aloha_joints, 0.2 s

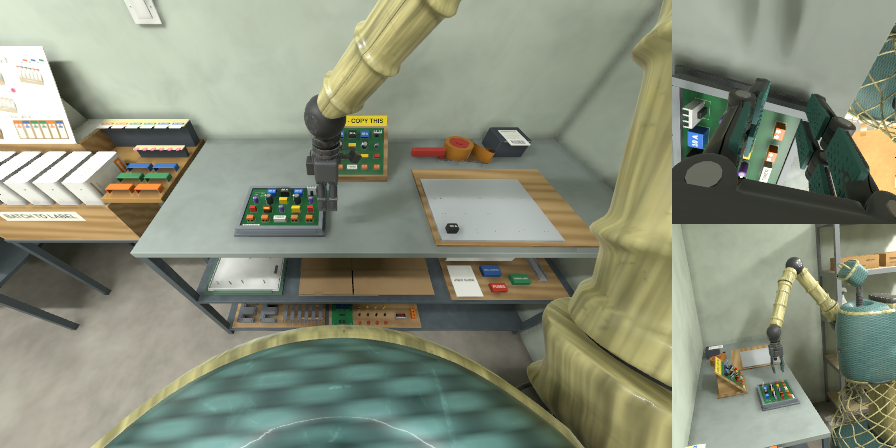R joints 148 5 29 118 -30 -40 142, 607 -19 102, 0 0 -100, -100 8 0, 38. Torso joints 509. Base. Camera 128 -6 554, 65 -5 -76, -7 -100 0
[2.590, 0.090, 0.508, 2.059, -0.524, -0.694, 2.478, 0.34, 0.509, 0.000, 0.000, 0.000]

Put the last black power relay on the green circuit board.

[2.620, 0.152, 0.447, 2.117, -0.563, -0.683, 2.443, 0.34, 0.510, 0.000, 0.000, 0.000]
